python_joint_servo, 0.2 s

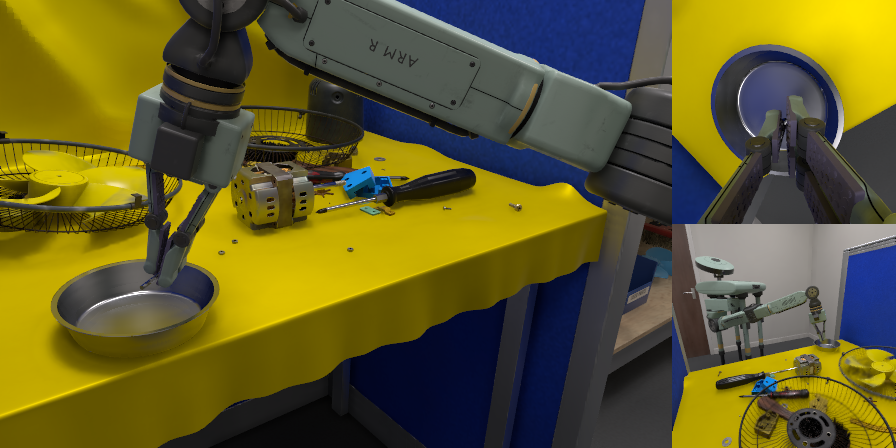R joints -74 105 -74 25 -102 95 96, 268 750 66, 2 28 -96, 5 -96 -28, 4. Torso joints 411. Camera -207 534 307, 92 12 -38, 14 -99 3
arm.servo_j([-1.298, 1.831, -1.286, 0.434, -1.786, 1.652, 1.677])
arm.gripper.move(0.004)
torso.move(0.411)

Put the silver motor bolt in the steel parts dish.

arm.servo_j([-1.295, 1.831, -1.285, 0.436, -1.785, 1.652, 1.679])
arm.gripper.move(0.000)
